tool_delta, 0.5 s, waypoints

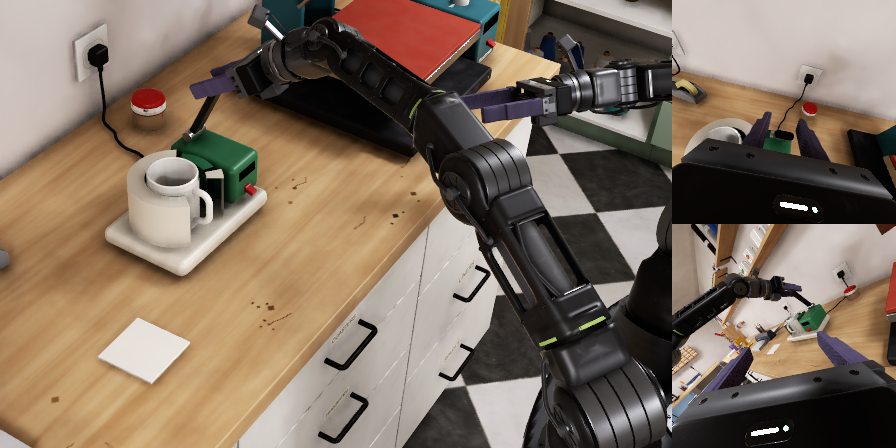R 287 979 1505, -96 7 -28, -22 43 88, 110. L -136 952 1496, -71 55 43, 51 0 86, 44. Camera 2062, 4 63 77, 100 -6 0

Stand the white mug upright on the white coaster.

R500500499500500500500 L500502498500500500500
